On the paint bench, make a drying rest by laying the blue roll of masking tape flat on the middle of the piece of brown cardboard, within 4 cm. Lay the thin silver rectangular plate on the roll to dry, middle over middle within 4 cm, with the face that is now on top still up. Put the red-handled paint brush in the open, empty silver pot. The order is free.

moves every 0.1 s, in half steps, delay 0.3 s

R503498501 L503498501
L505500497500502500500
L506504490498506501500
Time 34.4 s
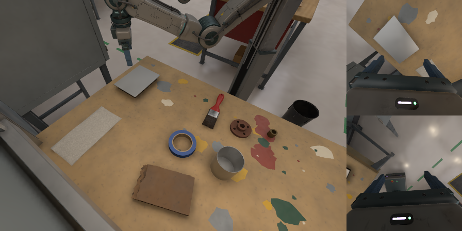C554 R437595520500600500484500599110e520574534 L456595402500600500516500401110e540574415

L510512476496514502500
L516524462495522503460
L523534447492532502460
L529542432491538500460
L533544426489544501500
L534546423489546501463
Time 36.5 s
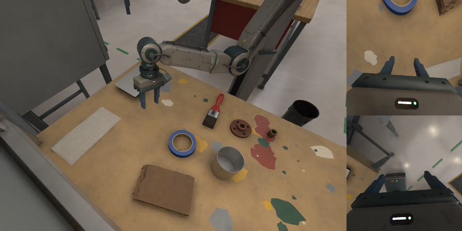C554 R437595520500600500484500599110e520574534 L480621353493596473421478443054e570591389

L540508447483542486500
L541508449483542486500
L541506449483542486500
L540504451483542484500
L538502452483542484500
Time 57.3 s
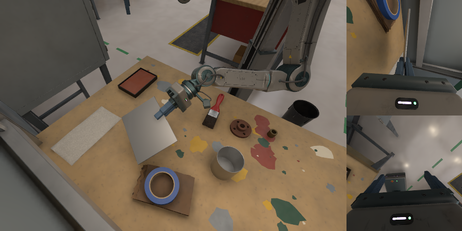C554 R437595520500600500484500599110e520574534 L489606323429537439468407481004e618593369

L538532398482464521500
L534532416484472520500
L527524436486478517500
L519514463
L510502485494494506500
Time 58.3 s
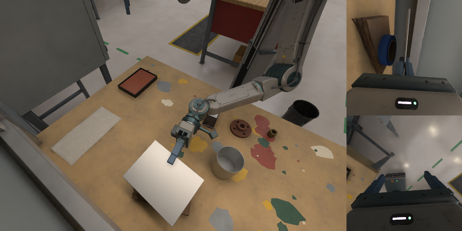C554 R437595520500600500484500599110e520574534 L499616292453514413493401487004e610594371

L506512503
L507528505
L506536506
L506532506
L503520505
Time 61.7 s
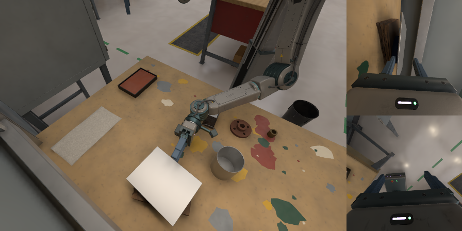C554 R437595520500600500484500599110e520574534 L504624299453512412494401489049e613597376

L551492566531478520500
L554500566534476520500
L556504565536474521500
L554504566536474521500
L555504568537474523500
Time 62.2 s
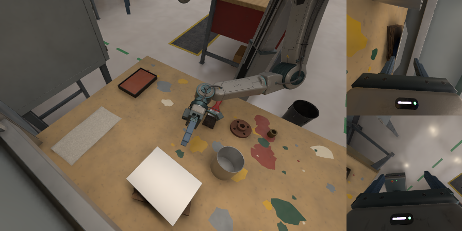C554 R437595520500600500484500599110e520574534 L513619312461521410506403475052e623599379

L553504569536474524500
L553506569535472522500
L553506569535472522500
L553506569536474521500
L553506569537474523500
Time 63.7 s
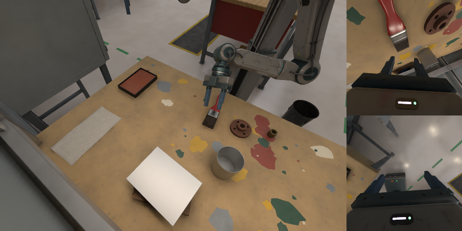C554 R437595520500600500484500599110e520573534 L546624357484576437571464439052e645599388

L545502567534476520500
L538502559527480517500
L531500545523484513500
L518500529514490509500
hold
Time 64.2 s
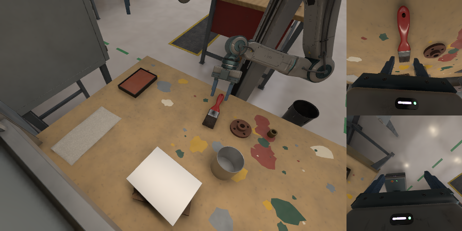C554 R437595520500600500484500599110e520573534 L556625372481587454585491448052e656595386

hold
hold
hold
hold
hold
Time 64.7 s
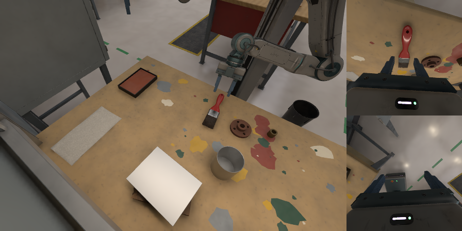C554 R437595520500600500484500599110e520573534 L559625377479589460588499453052e658593386

L503498501
hold
L502498499
hold
L503498501
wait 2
L502506499
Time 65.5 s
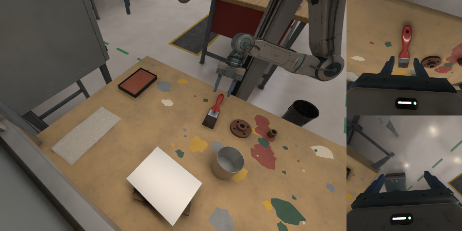C554 R437595520500600500484500599110e520573534 L559625376479589460588499453052e658593385

L501518497
L501540493501498502500
L500556491
L500564491
L500560491
L499544494
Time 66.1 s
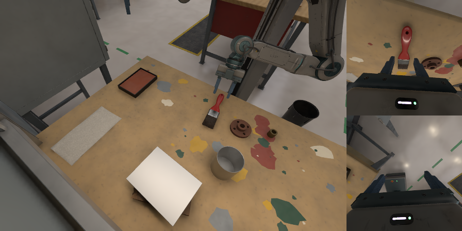C554 R437595520500600500484500599110e520573534 L559630375479589460588500453052e660593387

L500530496
hold
hold
hold
hold
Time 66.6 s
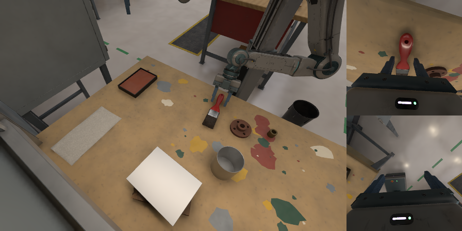C554 R437595520500600500484500599110e520573534 L558640374479589460588500453052e660594391

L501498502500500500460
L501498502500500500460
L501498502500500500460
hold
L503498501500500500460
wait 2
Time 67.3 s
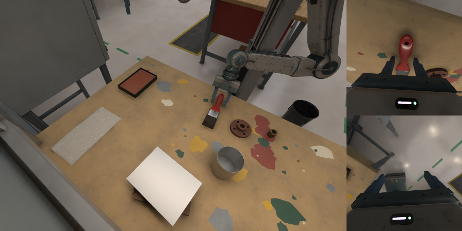C554 R437595520500600500484500599110e520573534 L558641374479589460588500453029e660595391

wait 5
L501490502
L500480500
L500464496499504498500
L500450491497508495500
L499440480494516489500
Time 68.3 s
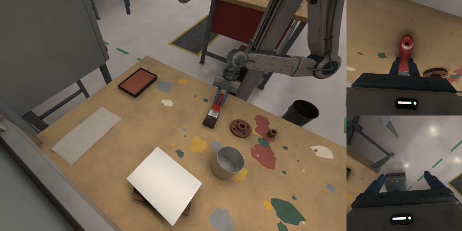C554 R437595520500600500484500599110e520573534 L558640374479589460588500453023e660594390

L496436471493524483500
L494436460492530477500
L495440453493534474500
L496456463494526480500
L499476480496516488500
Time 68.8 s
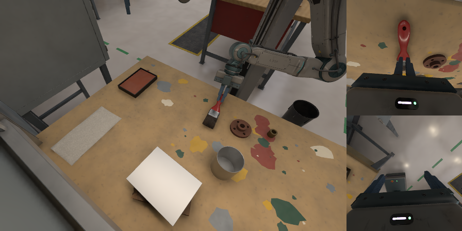C554 R437595520500600500484500599110e520573534 L558629369482590460581491443000e656589376

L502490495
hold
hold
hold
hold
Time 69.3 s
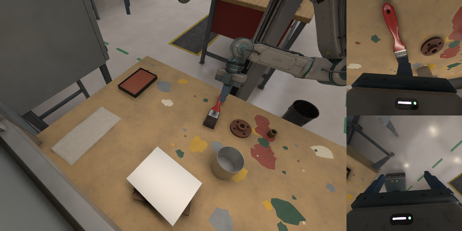C554 R437595520500600500484500599110e520573534 L557624364485590459573482434000e653583366

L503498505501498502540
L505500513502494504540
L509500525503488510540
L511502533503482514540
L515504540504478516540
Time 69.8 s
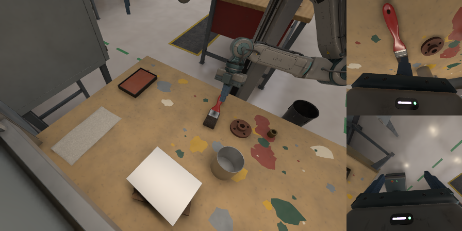C554 R437595520500600500484500599110e520573534 L557624364485590460574483435000e653583367

L514506543505476518533
L513512541505478518500
L512520535504480516500
L508538523504484512500
L501554511502490508500
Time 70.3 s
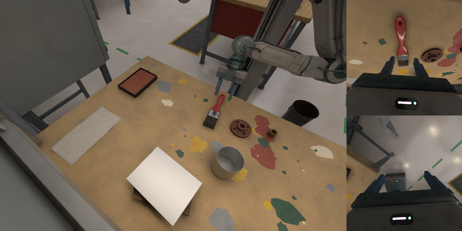C554 R437595520500600500484500599110e520573534 L559625371481590460583492445052e657587375

L497564499
L496564493501498502500
L498550492
L499534494
L501518497
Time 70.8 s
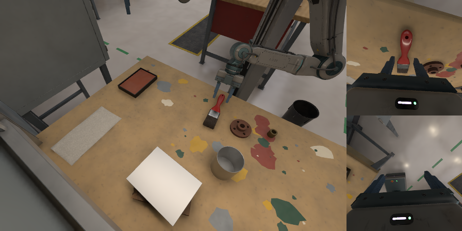C554 R437595520500600500484500599110e520573534 L559636374479589460588499452052e661593388

hold
hold
hold
L501498502500500500460
L501498502500500500460
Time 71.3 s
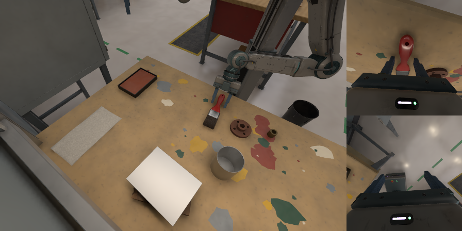C554 R437595520500600500484500599110e520573534 L559641373479589460588500452052e661594390

L501496502500500500460
hold
hold
L501498502500500500463
hold
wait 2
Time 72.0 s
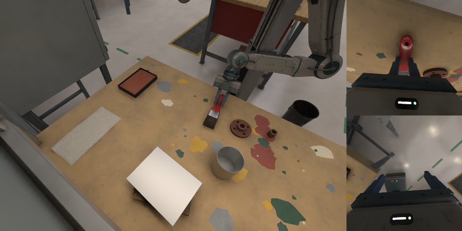C554 R437595520500600500484500599110e520573534 L559641373479589460588500452023e661594390

L503498501
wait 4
L501490502
L501480502
L500464496499504498500
L500450491497508495500
L498440479494516489500
L496436471493522483500
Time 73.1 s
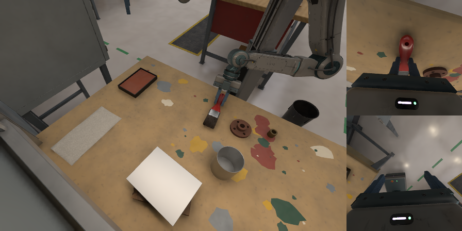C554 R437595520500600500484500599110e520573534 L559639373479589460588499452023e661593388

L494436460493530479500
L493438454491534475500
L493440449489538472500
L495442448489538472500
L495442448490538469500
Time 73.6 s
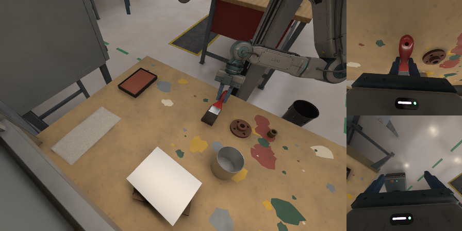C554 R437595520500600500484500599110e520573534 L558627366483590460578487438023e656585371

L495442448491538471500
L494444446490538469500
L494448446490538469500
L494452446490536469500
L496456446491536471500
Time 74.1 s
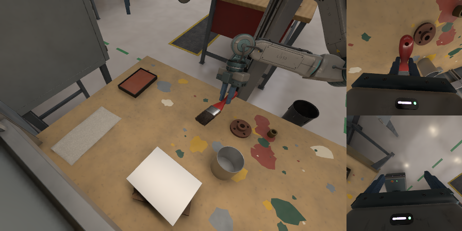C554 R437595520500600500484500599110e520573534 L556615355491590457552468421023e647571352

L495458444491536471500
L495460444490536469500
L495460444492536468500
L495460444492536468500
L497458445492536468500
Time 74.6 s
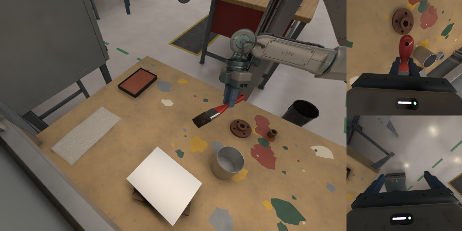C554 R437595520500600500484500599110e520574534 L554607343499588453521454413023e641558341

L497458443492536468500
L497458443492536468500
L497458443494536467500
L498456442494536467500
L498454442494534467500
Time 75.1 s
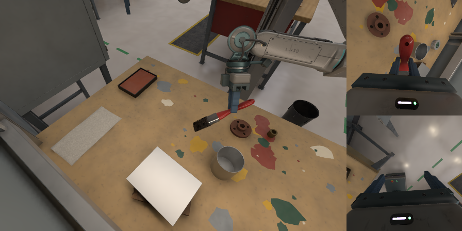C554 R437595520500600500484500599110e520574534 L553599331507585448486449415023e637550336

L498454442493534465500
L498454442493534465500
L498456442494534464500
L500456441495534466500
L501460443495534466500
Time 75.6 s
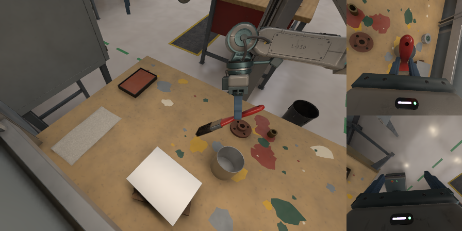C554 R437595520500600500484500599110e520574534 L552590318514580442452454425023e633544333

L501464443494534464500
L501470443496534463500
L501474443496534463500
L501476443496534463500
L502476444497532465500
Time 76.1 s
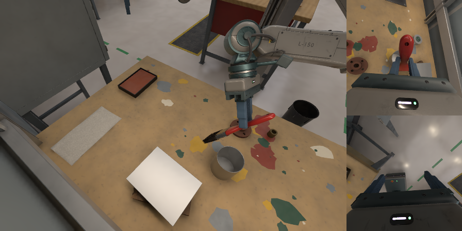C554 R437595520500600500484500599110e520574534 L551583305519574436425468442023e631542332

L503476446497532465500
L504478448498530467500
L504482457498526471500
L504484466499520478500
L503488480500512487500
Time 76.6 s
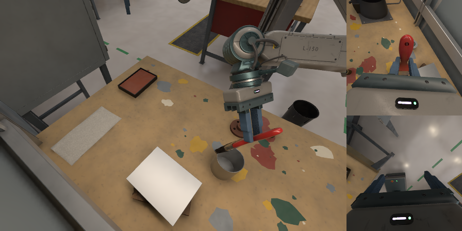C554 R437595520500600500484500599110e520574534 L551579293521568430408490462023e630541331

hold
L503494501499502498500
L504496503
hold
hold
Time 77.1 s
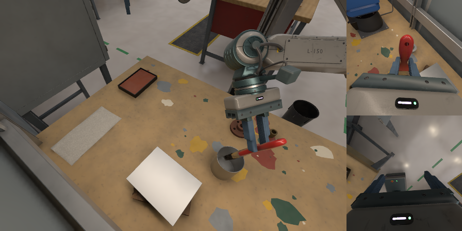C554 R437595520500600500484500599110e520574534 L551577288522566428404500471023e630541331

hold
hold
L505494504
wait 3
L505504504
L505514504503500501500
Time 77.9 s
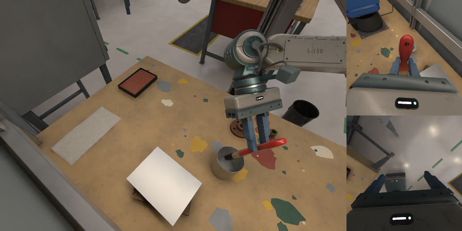C554 R437595520500600500484500599110e520574534 L551577288522566428404500471023e630540331

L505534504505500502500
L504552503507500501500
L502568504508500502500
L503576505508500502500
L503578505509500504500
L503578505508500502500
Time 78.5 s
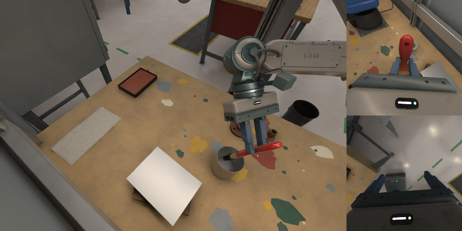C554 R437595520500600500484500599110e520574534 L551584288522568430404500471023e630546333

L503568505506500503500
L503558505505502502500
L503542505
L502528504
hold
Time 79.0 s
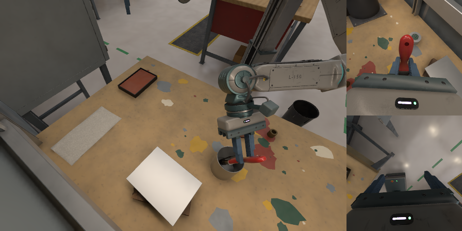C554 R437595520500600500484500599110e520574534 L551601288520573434404500470023e630557338

L501502502500500500533
hold
L504496503
L504496503
hold
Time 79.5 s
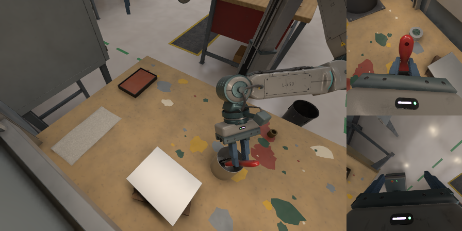C554 R437595520500600500484500599110e520574534 L551606289520573435404500471023e629560340

hold
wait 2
L499492507498498501500
L497486511
L495476521
L493466529
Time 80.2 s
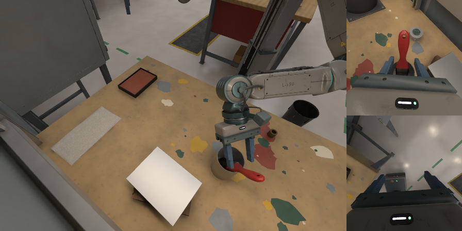C554 R437595520500600500484500599110e520574534 L551606289520573435404501471056e630560340

L491450539
L490436544500500500540
L490418544500500500540
L490406541500500500540
L492396536500500500540
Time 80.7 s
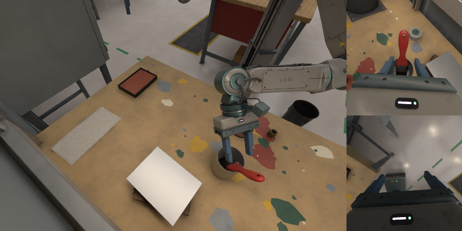C554 R437595520500600500484500599110e520574534 L549600294520573435404500471056e628559339

L494394531500500500540
L497406524500500500524
L501424518
L502452512
hold
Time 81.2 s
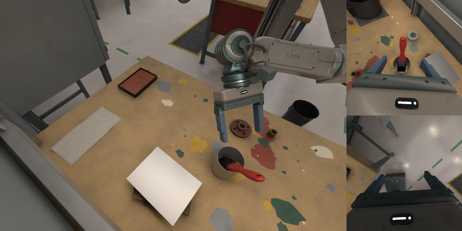C554 R437595520500600500484500599110e520574534 L547581301520573435404500471096e626551334

hold
hold
hold
hold
hold
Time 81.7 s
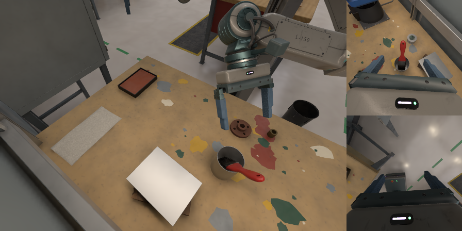C554 R437595520500600500484500599110e520574534 L546573303520573435404500471110e625548333

hold
hold
hold
hold
hold
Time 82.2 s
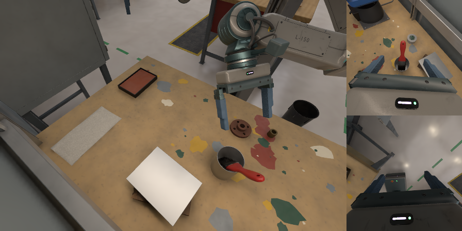C554 R437595520500600500484500599110e520574534 L546573303520573435404500471110e625548333

hold
hold
hold
hold
hold
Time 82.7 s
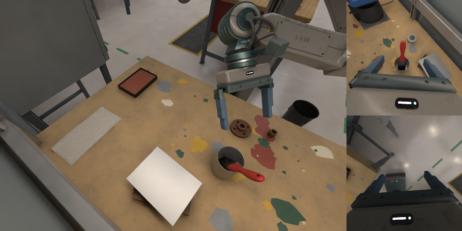C554 R437595520500600500484500599110e520574534 L546573303520573435404500471110e625548333

done
